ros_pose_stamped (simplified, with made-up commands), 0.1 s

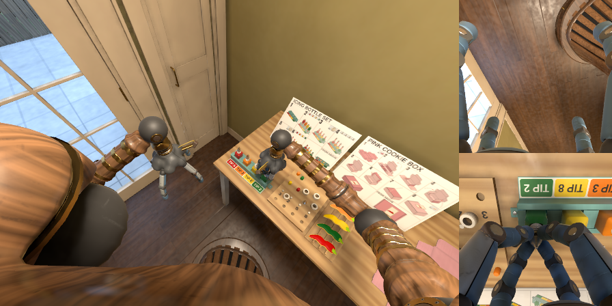R 570 -54 119, 0 0 -100, 97 26 0, 14, tips 0 -17 178, 17 0 179, 0 16 178, -16 0 178. L 365 340 268, -1 0 -100, 0 -100 0, 195, tips 0 110 179, 110 0 179, 0 -110 179, -110 0 179. Base. Camera 103 23 936, 53 16 -83, 29 -96 0
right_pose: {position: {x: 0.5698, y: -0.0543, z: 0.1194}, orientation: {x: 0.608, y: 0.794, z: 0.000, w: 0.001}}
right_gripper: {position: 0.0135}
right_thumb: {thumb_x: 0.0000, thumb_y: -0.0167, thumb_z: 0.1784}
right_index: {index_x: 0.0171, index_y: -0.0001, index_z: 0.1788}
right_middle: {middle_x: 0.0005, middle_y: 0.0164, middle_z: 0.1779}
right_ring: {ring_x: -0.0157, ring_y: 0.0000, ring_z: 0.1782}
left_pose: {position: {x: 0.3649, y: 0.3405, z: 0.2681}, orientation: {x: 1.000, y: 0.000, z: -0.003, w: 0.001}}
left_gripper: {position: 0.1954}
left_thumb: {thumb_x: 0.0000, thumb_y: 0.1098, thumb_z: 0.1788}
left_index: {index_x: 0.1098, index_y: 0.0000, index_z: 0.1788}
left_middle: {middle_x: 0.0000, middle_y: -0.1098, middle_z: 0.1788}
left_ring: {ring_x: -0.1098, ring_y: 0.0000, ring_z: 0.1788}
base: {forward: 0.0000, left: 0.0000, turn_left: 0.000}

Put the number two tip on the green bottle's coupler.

right_pose: {position: {x: 0.5699, y: -0.0544, z: 0.1188}, orientation: {x: 0.608, y: 0.794, z: 0.000, w: 0.001}}
right_gripper: {position: 0.0122}
right_thumb: {thumb_x: 0.0000, thumb_y: -0.0177, thumb_z: 0.1784}
right_index: {index_x: 0.0181, index_y: -0.0001, index_z: 0.1788}
right_middle: {middle_x: 0.0005, middle_y: 0.0174, middle_z: 0.1779}
right_ring: {ring_x: -0.0167, ring_y: 0.0000, ring_z: 0.1782}
left_pose: {position: {x: 0.3649, y: 0.3405, z: 0.2681}, orientation: {x: 1.000, y: 0.000, z: -0.002, w: 0.001}}
base: {forward: -0.0001, left: 0.0000, turn_left: 0.000}
